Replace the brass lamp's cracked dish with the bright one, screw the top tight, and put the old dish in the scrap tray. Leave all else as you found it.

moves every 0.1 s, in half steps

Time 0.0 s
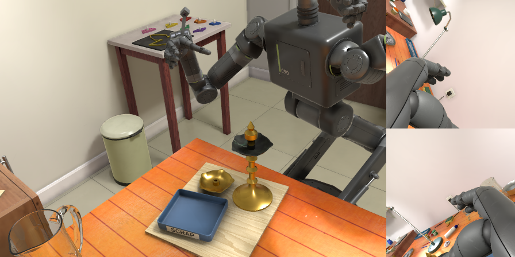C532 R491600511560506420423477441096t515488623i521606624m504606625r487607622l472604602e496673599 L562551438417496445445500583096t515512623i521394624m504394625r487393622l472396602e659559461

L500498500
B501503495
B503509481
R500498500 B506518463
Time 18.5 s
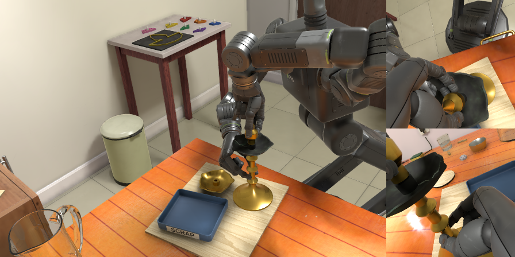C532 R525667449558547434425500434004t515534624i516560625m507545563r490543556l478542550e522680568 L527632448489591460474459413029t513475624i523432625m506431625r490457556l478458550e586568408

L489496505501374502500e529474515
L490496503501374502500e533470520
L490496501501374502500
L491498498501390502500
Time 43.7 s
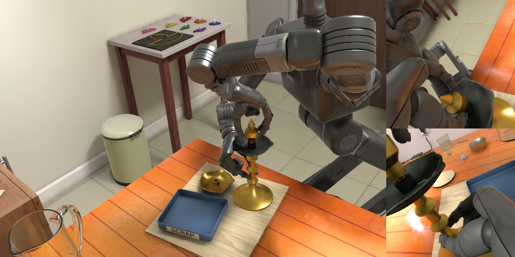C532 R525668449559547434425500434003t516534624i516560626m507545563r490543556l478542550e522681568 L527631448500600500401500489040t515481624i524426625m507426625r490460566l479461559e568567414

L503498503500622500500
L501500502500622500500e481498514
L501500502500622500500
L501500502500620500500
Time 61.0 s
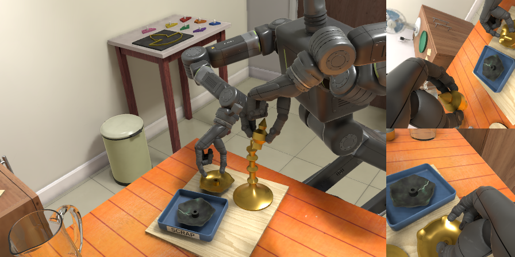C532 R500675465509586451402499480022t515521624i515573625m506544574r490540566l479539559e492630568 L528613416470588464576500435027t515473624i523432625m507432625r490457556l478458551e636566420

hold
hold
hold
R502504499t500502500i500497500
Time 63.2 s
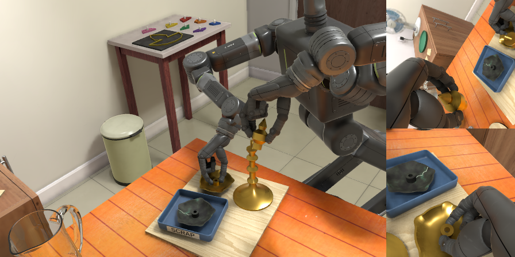C532 R501684465510587451402500480006t515532623i516562624m506544571r490540563l479539557e493636567 L528613416470588464576500435027t515473624i523432625m507432625r490457556l478458551e636566421

R501496502i502484495m500500497r500500497l501501498
R501492502m500500497l501501498
R501486502t501510497i501489497m500500497r500500497l501501498
R501478502t501507498i501492498m500500497l500500498
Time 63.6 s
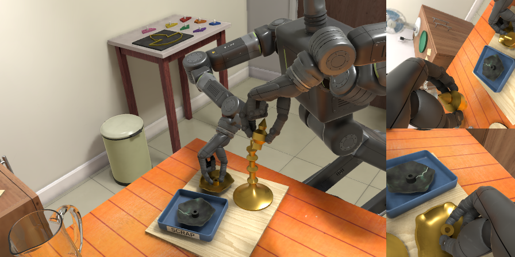C532 R501683465510587451402500480006t515532624i516562625m506544568r490540560l479540555e493635567 L528613416470588464576500435027t515473624i523432625m507432625r490457556l478458551e636566421

R501470502t501509497i501490497m500500497r500501497l500500498
R501466502t502512497i502487496m500500497l500500498
R502450501500498500500t502514496i502486495r500501498l500501498
R504428499500496500500t502516495i502484494m500501498
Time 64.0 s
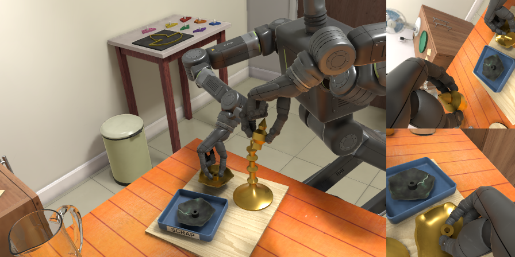C532 R501677465510587451402500480006t515532624i516562625m506544564r490541558l479541552e492631567 L528613416470588464576500435027t515473624i523432625m507432625r490457556l478458551e636566421

R505406496500494500500t502517494i502483494r499501499
R505394494500494500500t502519494i503483494r499501499l500501499
R509386493500494500500
R514388490500494500500
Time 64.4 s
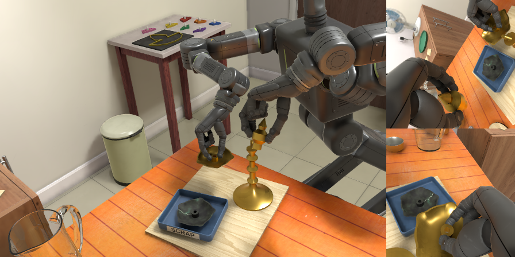C532 R502657463512587452403500476006t515532624i515562625m506545563r490542556l478542551e491620567 L528613416470588464576500435027t515473624i523432625m507432625r490457556l478458551e636566421

R521388486500492500500
R528394482500492500500
R544406473500492500500
R564426463500490500500
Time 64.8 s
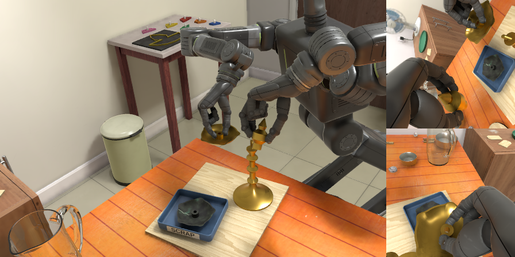C532 R507637459514587453404500471006t515533624i516562625m506545563r490542556l478542551e493607561 L528613416470588464576500435027t515473624i523432625m507432625r490457556l478458551e636566421

R577452457498488501500e526444445
R582482458498490501500e531436447
R567500466500494500500e531440456
R550508477500496500500e527454465
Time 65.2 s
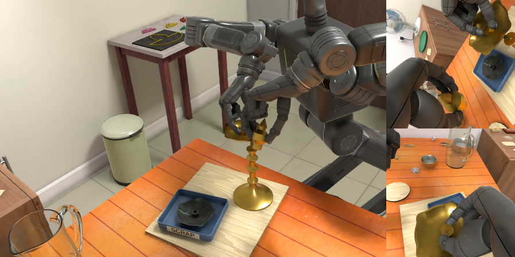C532 R523632451517587454406500465006t515533624i516562625m506545563r490542556l478542551e498595551 L528613416470588464576500435027t515473624i523432625m507432625r490457556l478458551e636566421

R528504488e518462484
hold
hold
R499496504500498500500
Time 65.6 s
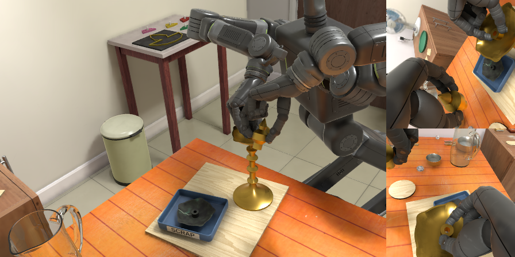C532 R526633449518587454407500464006t515533624i516562625m506545563r490542556l478542551e501591549 L528613416470588464576500435027t515473624i523432625m507432625r490457556l478458551e636566421

R501496502
hold
hold
R501500504e503496497
